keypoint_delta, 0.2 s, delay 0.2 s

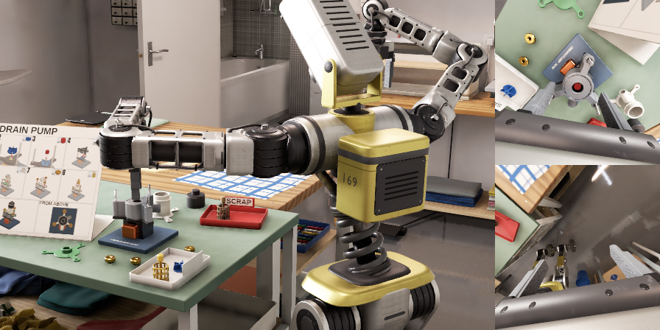R 350 345 2034, 0 100 0, 85 0 53, 110. L -279 566 1757, 0 100 0, -10 0 100, 78. Base. Camera 704, 0 27 96, 100 0 0

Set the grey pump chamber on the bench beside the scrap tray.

R500500500 L500539500500499500500500500 B500500500
